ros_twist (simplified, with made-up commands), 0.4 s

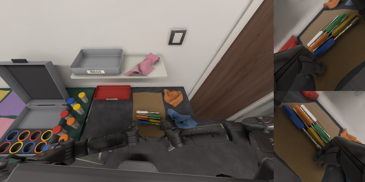R 366 -150 12, 0 0 -100, 99 14 0, 0, tips 11 43 104, 19 41 105, 3 39 105, -11 38 103, -23 39 92. L 359 18 12, 1 0 -100, -100 5 -1, 0, tips 12 -40 105, 18 -42 105, 4 -38 105, -11 -38 102, -23 -40 92. Base. Camera 129 4 708, 63 4 -78, 6 -100 0

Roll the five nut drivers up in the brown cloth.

right_twist: {linear: {x: -0.038, y: -0.001, z: 0.000}, angular: {x: 0.00, y: 0.00, z: 0.00}}
right_gripper: {position: 0.001}
right_thumb: {thumb_x: 0.000, thumb_y: 0.000, thumb_z: 0.000}
right_index: {index_x: 0.000, index_y: 0.000, index_z: 0.000}
right_middle: {middle_x: 0.000, middle_y: 0.000, middle_z: 0.000}
right_ring: {ring_x: 0.000, ring_y: 0.000, ring_z: 0.000}
right_little: {little_x: 0.000, little_y: 0.000, little_z: 0.000}
left_twist: {linear: {x: -0.038, y: -0.002, z: 0.000}, angular: {x: 0.00, y: 0.00, z: 0.00}}
left_gripper: {position: 0.001}
left_thumb: {thumb_x: 0.000, thumb_y: 0.000, thumb_z: 0.000}
left_index: {index_x: 0.000, index_y: 0.000, index_z: 0.000}
left_middle: {middle_x: 0.000, middle_y: 0.000, middle_z: 0.000}
left_ring: {ring_x: 0.000, ring_y: 0.000, ring_z: 0.000}
left_little: {little_x: 0.000, little_y: 0.000, little_z: 0.000}
cmd_vel: {linear: {x: 0.000, y: 0.000}, angular: {z: 0.000}}
